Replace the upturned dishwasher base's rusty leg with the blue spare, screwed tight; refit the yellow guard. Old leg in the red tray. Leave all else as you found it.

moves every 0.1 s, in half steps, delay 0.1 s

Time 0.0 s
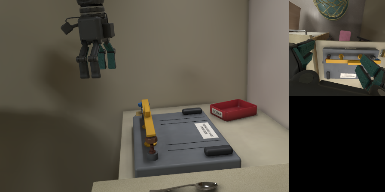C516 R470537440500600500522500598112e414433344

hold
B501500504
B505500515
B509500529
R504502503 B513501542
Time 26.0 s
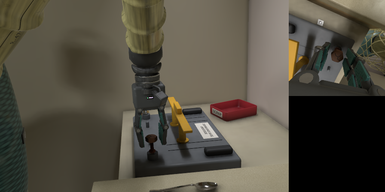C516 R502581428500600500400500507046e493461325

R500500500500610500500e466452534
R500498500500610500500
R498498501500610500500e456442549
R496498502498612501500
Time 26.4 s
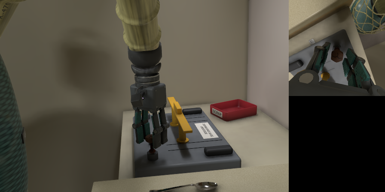C516 R502581428500600500447500585046e484449334

R498500501498610501500e451444561
R500498500500612500500e447446565
R500498500500610500500e444448569
R500498500500610500500e441450575
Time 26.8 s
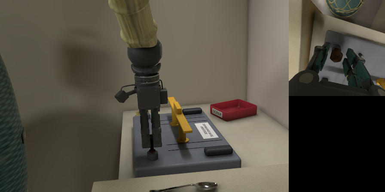C516 R501581428500600500527500596046e473437348

R500500500499612498500e439454581
R500500500499596498500
R500500500500568500500
R500500500500538500500
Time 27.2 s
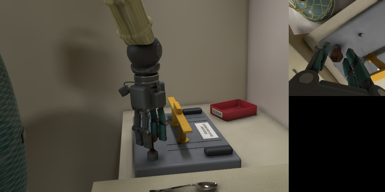C516 R501581428500600500583500556046e462429363

R500500500500514500500
hold
hold
R500500500500500500460
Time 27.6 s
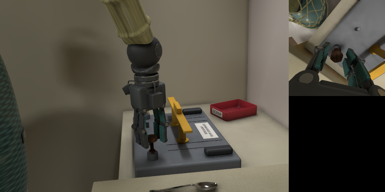C516 R501581428500600500586500551046e461428365

R500500500500500500460
R500498500500500500460
R500498500500500500472
hold
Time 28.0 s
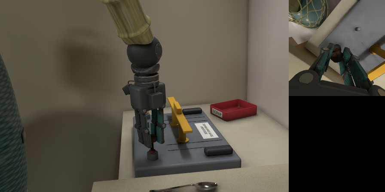C516 R501581428500600500586500551027e461428365

hold
R500498500500494500500
R500498500500480500500
R500498500500454500500e528518460
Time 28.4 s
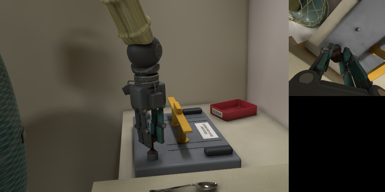C516 R501581428500600500583500556027e462429364

R500498500500420500500
R501498502500396500500e561542419
R501498502500390500500
R501498502501390502500e564556417
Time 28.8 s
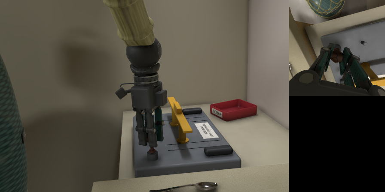C516 R501581427501600500527500596027e473437349

R501498502501388502500
R501498502501386502500e560566426
R501498502501388502500e557568433
R502498504501388502500e553568439
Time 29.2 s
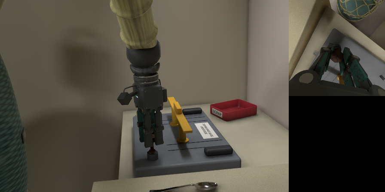C516 R501581427501600500447500585027e485449334

R502498504501388502500
R500498504500388500500e542560457
R500498504500388500500
R500498504500388500500e535556468
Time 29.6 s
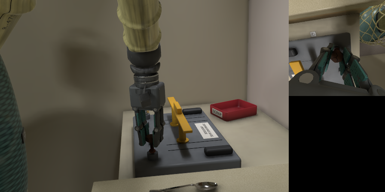C516 R502581427500600500401500517027e493462324

R500498504500392500500
R500498504500392500500e528550476
R500498504500394500500
R500498504500394500500e523542483
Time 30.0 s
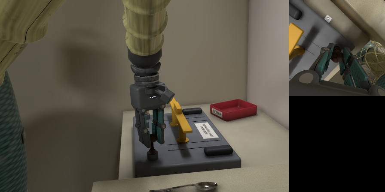C516 R502581427500600500419500441027e499472318

R499498503500392500500
R499498503500394500500e519540485
R499498503500394500500
R499498503500394500500e517538489
